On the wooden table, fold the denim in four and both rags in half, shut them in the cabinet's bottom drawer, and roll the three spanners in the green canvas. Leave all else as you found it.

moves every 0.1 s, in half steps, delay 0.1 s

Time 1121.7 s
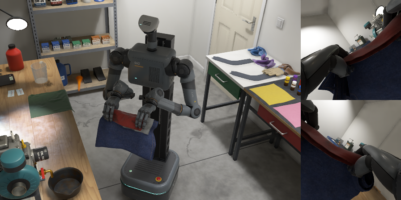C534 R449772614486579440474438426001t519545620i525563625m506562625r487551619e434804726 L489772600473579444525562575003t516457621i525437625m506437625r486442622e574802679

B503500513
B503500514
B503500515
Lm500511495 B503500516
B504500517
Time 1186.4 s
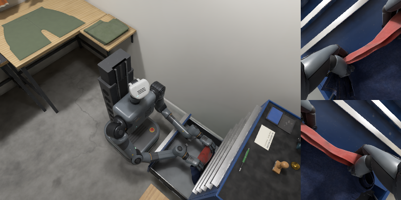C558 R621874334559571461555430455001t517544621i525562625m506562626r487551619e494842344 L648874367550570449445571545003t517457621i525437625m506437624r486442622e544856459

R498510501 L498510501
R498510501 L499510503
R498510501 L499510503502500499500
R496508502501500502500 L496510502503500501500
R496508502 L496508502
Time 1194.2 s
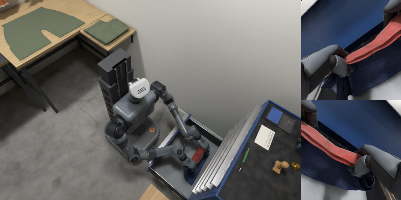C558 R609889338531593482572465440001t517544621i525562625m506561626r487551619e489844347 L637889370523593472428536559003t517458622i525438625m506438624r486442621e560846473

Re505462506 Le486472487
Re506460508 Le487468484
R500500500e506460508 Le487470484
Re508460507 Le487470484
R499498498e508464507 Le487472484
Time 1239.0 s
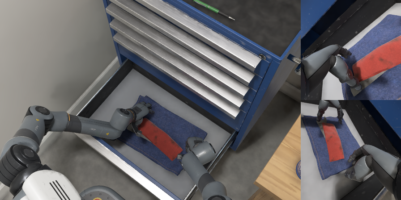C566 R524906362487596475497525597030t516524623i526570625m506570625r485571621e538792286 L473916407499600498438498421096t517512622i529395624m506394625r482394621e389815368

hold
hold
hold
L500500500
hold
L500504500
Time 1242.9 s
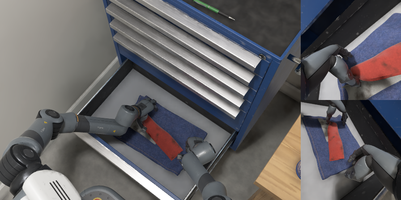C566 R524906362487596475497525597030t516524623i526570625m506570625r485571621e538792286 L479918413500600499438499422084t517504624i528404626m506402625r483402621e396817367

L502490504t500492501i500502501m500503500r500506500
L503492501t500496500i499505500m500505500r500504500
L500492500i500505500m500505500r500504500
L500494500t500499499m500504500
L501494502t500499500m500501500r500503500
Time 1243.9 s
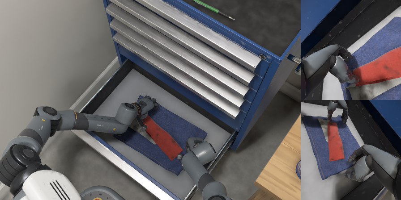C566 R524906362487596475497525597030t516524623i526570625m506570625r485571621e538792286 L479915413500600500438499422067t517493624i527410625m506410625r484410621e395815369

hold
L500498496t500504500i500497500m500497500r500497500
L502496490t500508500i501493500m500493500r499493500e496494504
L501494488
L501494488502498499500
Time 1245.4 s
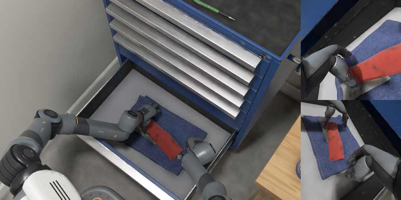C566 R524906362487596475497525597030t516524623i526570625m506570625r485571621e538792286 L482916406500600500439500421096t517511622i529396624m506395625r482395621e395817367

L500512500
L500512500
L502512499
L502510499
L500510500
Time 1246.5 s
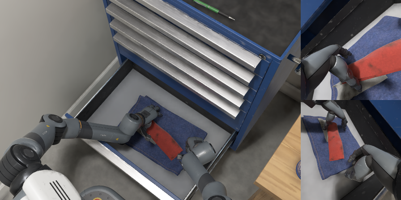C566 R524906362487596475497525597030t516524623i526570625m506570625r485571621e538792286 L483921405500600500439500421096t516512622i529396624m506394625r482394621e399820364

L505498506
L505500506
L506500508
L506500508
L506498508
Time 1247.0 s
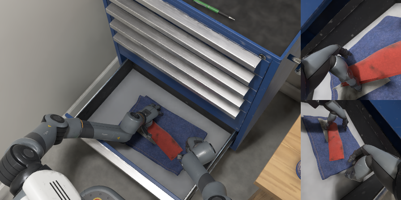C566 R524906362487596475497525597030t516524623i526570625m506570625r485571621e538792286 L484921407500600500439500421096t516512622i529396624m506394625r482394621e400820364

L505498506
L506500508
L506500508501502497500
L506498508
L505500506500500500500
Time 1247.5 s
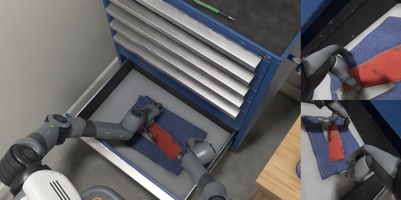C566 R524906362487596475497525597030t516524623i526570625m506570625r485571621e538792286 L486921409501600501438501421096t516512622i529396624m506394625r482394621e403820363

L506500508
L504500509
L504498509
L506498508
L508498507
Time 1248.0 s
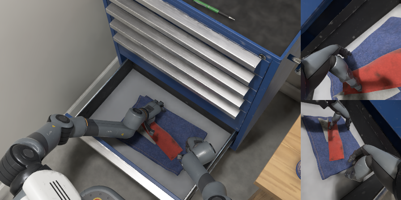C566 R524906362487596475497525597030t516524623i526570625m506570625r485571621e538792286 L487921411501600501438501421096t516512622i529396624m506394625r482394621e405819363

L508500507
L506500508
L506498508
L504498509
L506498508
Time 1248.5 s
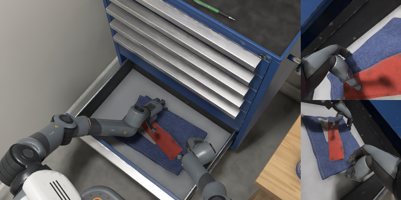C566 R524906362487596475497525597030t516524623i526570625m506570625r485571621e538792286 L489921414501600501438501421096t516512622i529396624m506394625r482394621e409819363

L506498508
L506498508
L506500508
L506500508
L506498508
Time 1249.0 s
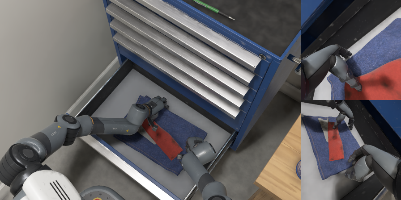C566 R524906362487596475497525597030t516524623i526570625m506570625r485571621e538792286 L491921416501600500438501421096t516512622i529396624m506394625r482394621e413819362

L504498507
hold
hold
hold
L498490496e485492514
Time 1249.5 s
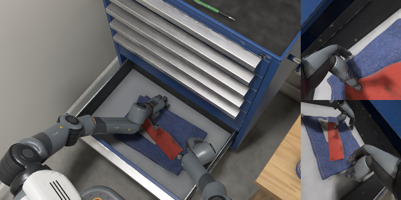C566 R524906362487596475497525597030t516524623i526570625m506570625r485571621e538792286 L491920417501600501438501421096t516512622i529396624m506394625r482394621e414819362

L494480492e470486524
L492474493e465486524
L491478491e467490519
L489488487e470494512
L485498483
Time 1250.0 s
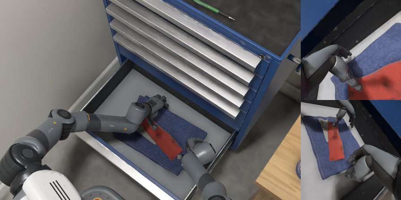C566 R524906362487596475497525597030t516524623i526570625m506570625r485571621e538792286 L489915415501600501438501421096t516512622i529396624m506394625r482394621e405816367

L482502482
L482502482
L482502482
L481502480
L482502482
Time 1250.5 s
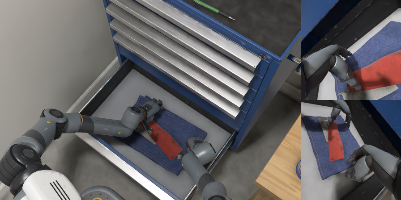C566 R524906362487596475497525597030t516524623i526570625m506570625r485571621e538792286 L484916409501600501438501421096t516512622i529396624m506394625r482394621e398817367

L485504483
L489512487
L496518496
L499522498
L499522498
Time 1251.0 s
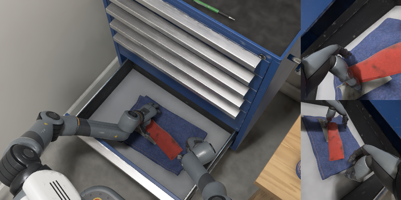C566 R524906362487596475497525597030t516524623i526570625m506570625r485571621e538792286 L482919407501600500438501421096t516512622i529396624m506394625r482394621e397819365

L497514499
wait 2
L501498502
hold
L500500500
L500502500
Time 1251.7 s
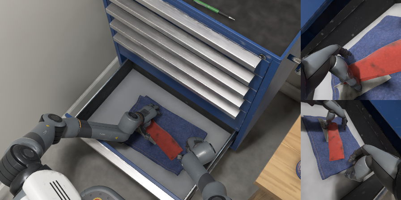C566 R524906362487596475497525597030t516524623i526570625m506570625r485571621e538792286 L482921407501600501438501421096t516512622i529396624m506394625r482394621e398820364

L500504500
L501504502
L500504500
L502504499
L500504500
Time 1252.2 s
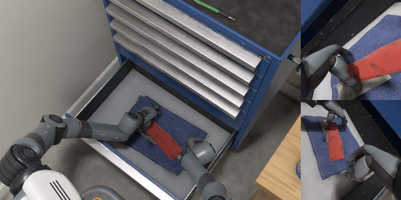C566 R524906362487596475497525597030t516524623i526570625m506570625r485571621e538792286 L482922407501600501438501421096t516512622i529396624m506394625r482394621e399820363

L500504500
L500504500
L500504500
L500504500
L500504500
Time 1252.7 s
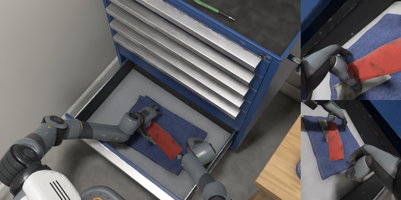C566 R524906362487596475497525597030t516524623i526570625m506570625r485571621e538792286 L482923407501600501438501421096t516512622i529396624m506394625r482394621e400821362

L500504500
L500504500
L500504500
L500504500
L500506500t501500500
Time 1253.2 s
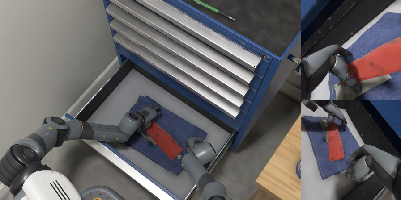C566 R524906362487596475497525597030t516524623i526570625m506570625r485571621e538792286 L482924407501600500438501421096t516512622i529396624m506394625r482394621e401821362

L500500500
hold
Lt501498501
hold
hold
hold
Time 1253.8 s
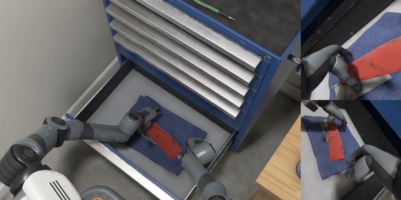C566 R524906362487596475497525597030t516524623i526570625m506570625r485571621e538792286 L482924407501600500438501421096t517512622i529396624m506394625r482394621e401821362

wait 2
L501498502
L502496504
L503496505
L504496504t500499500
L504496504503500501500t499500500
L505496506
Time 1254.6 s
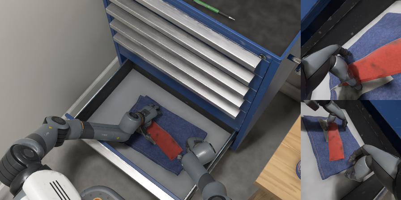C566 R524906362487596475497525597030t516524623i526570625m506570625r485571621e538792286 L483924408501600501438501421096t517512622i529396624m506394625r482394621e402821362

L506498508502500499500
L507498510
L506500508
L506498508502500499500
L508498507
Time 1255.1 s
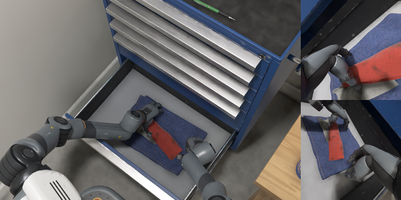C566 R524906362487596475497525597030t516524623i526570625m506570625r485571621e538792286 L484923410501600502438502421096t517512622i529396624m506394625r482394621e404821362

L507498510501500497500
L506498508
L504498509
L508498507
L508498507
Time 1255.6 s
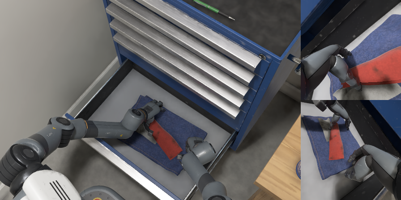C566 R524906362487596475497525597030t516524623i526570625m506570625r485571621e538792286 L486923412502600503438504421096t517512622i529396624m506394625r482394621e406821361

L506498508
L504498509
L506500508
L506498508
L505498506
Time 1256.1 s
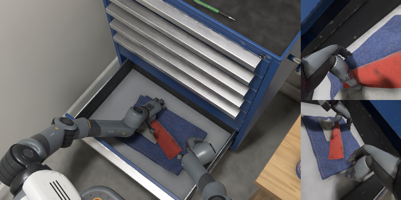C566 R524906362487596475497525597030t516524623i526570625m506570625r485571621e538792286 L488923415502600503438504421096t517512622i529396624m506394625r482394621e409821361

L505498506
L507498505
L506498508
L504500507
hold
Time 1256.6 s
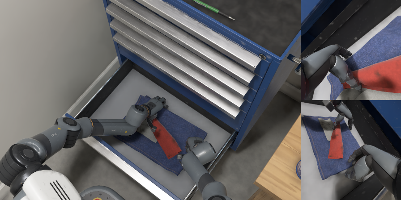C566 R524906362487596475497525597030t516524623i526570625m506570625r485571621e538792286 L490922417502600503438504421096t517512622i529396624m506394625r482394621e413820360

hold
hold
Lt500499500i500501500
L495496498t500498501m500501500r500506500
L489494496t500491502i500504501m500503500r501507500
L487494495t500496501i500498499m500501500r500503500
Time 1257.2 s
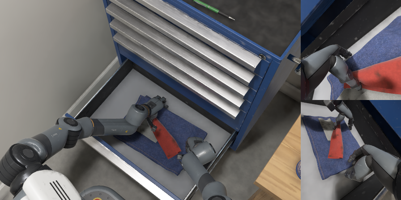C566 R524906362487596475497525597030t516524623i526570625m506570625r485571621e538792286 L490922417502600503438504422096t517511622i528399625m506394625r482395621e412820361

L487496495t500501500m500502500r500498500
L487496495t500503499
L485496496t500499500i500498499m500503500r500502500
L487498502t500495501i500497499m500501500r500505500
L489502510t500490502i500499500m500502500r501506500
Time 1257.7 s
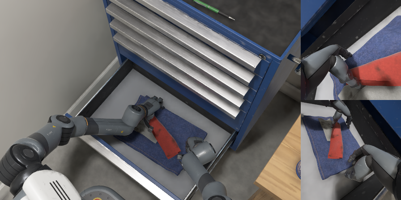C566 R524906362487596475497525597030t516524623i526570625m506570625r485571621e538792286 L485920416502600503438504421090t517507623i528403626m506398625r483398621e405820363

L488502512t500498500i500496499m500501500r500501500
L488502512t500502500i500497499m500502500r500498500
L488502512t500505499
L488502512i500499499
L488502512i500498499
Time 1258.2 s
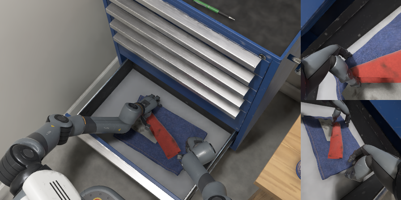C566 R524906362487596475497525597030t516524623i526570625m506570625r485571621e538792286 L482921419502600503438504422088t517506624i528403626m506400625r483400621e404819363

L490502512t500499500m500502500r500502500
L495502509t500497501i501495499m500501500r500505500
L502502508t500491502i500498500m500503501
L505502506t500499500i500498498m500501500r500500499
L506502504t500496501i500499500m500502500r500501500
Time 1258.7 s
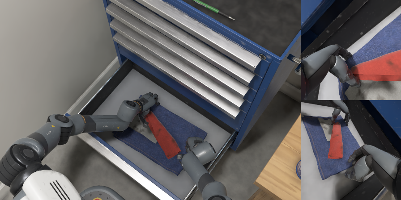C566 R524906362487596475497525597030t516524623i526570625m506570625r485571621e538792286 L481922422502600503438504421085t517503624i528402626m506401625r483404621e405820363

L505502506t500490501i500503501m500503500r500501500
L504502507t500503499i500500499m500499500r500499500
Lt500501500m500501500r500502500
Lt500497500i500502500m500502500r500502500
Lt500488501i500504500m500505500
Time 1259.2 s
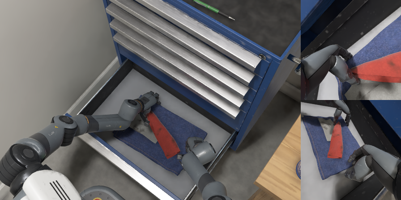C566 R524906362487596475497525597030t516524623i526570625m506570625r485571621e538792286 L482922423502600503438504422080t517501625i528406627m506403625r483404621e409820362

L500500500
Li500500499r500501500
Lt500514498i501489496m500495500r500496500
Li501486494
Li501486493
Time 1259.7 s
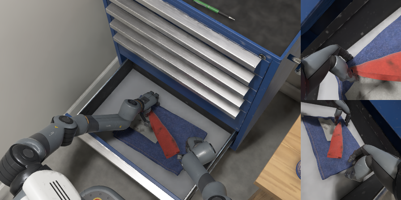C566 R524906362487596475497525597030t516524623i526570625m506570625r485571621e538792286 L482922423502600503438504422066t517491626i527410628m506407625r483406621e409820362

Li501495498
Li500501501
Li500504503e500506491
L501500502t500499500i499507502r500503500
L503500505t500494501i499508501m500501500
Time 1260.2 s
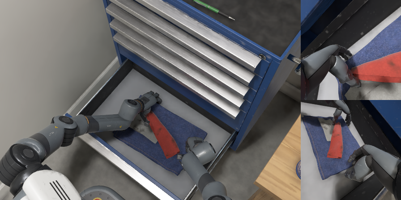C566 R524906362487596475497525597030t516524623i526570625m506570625r485571621e538792286 L482922423502600503438504422087t517504624i528400624m506402625r483402621e409820361

L506500508t500499500i500502500r500501500
L506500508t500496501i500501501r500504500
L506498508t501487501i500506501m500505500r500505500
L508500507500498500500t500501500i500499500m500499500r500501500
L506500508t500495500i500504500m500502500r500502500
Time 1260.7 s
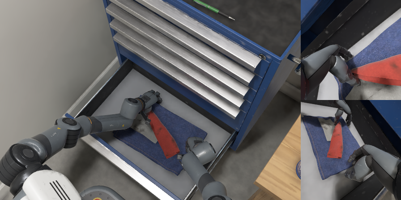C566 R524906362487596475497525597030t516524623i526570625m506570625r485571621e538792286 L484922425502600503438504421072t517496625i528409626m506405625r483408621e414820360

L506500508t500507499i500496499m500499500r500497500
L504500509t500499500i500501500m500503500r500503500
L506500508t500492500i500504500m500505500
L504502504t500487501i500507501m500505500
L505502502t500505499i500497500m500498500r500496500
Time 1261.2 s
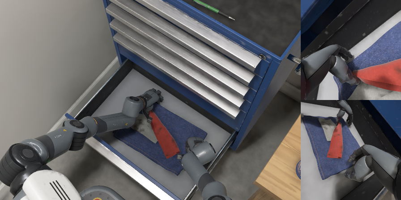C566 R524906362487596475497525597030t516524623i526570625m506570625r485571621e538792286 L485922427502600503439504421069t517494625i528410625m506408625r484410621e422820356

L504496507
Li501494499
hold
hold
L500500500
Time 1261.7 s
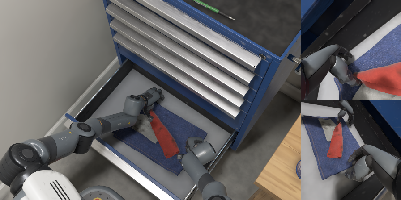C566 R524906362487596475497525597030t516524623i526570625m506570625r485571621e538792286 L486922428502600503439504421079t517501624i528406625m506405625r483405621e425819355

hold
hold
hold
L502500499498500501500t500499500i500502500m500502500r500502500e507498496
L501502497496500502500t500493500i499507500m500507500r501507500e505496502
L500502496497500504500t500498500i500499500m500500499r500505500
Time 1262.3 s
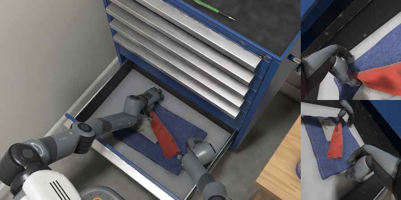C566 R524906362487596475497525597030t516524623i526570625m506570625r485571621e538792286 L486922428502600502439503421079t517501624i528406625m506405625r483405621e426819355

L498500496497500504500t500490501i500505501m500502500r500505500
L500498496496502502500t500500499i500502500m500502500r500501500
L500498496495502503500t500498499i500503499m500505500r500504500
L501500493t500499499i500501499m500505500
L499500494497500504500t500494500i500505500m500507500r501506500
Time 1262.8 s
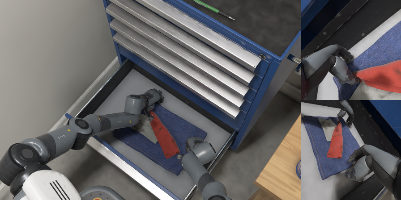C566 R524906362487596475497525597030t516524623i526570625m506570625r485571621e538792286 L486922427499600499438499422068t517495624i527412625m506410625r484412621e422818359

L497500495t500489500i499510500m500511500r501510500
L500498496t500488500i499512500m500511500r501510500
L497498495t500493500i500503500m500502500r500504500
L499498494t501482497i499509499m500505499r500503500
L497498495t500499500i500503500m500503500
